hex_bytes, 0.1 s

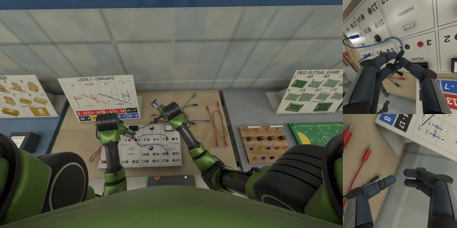R -101 710 435, -59 46 66, -43 -87 22, 15, tips 0 -17 129, 12 15 131, -12 15 131. L -223 716 243, 40 91 -2, -84 38 39, 0, tips 0 6 143, 12 -14 147, -12 -1 143. Base. Head 0 62. Camera 825, 0 88 47, 100 0 0

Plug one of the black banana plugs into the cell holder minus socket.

8237E382D8118D9677E1F800800800800800800800800800800800800800800800FFF800800800800800800800800800800800800800800
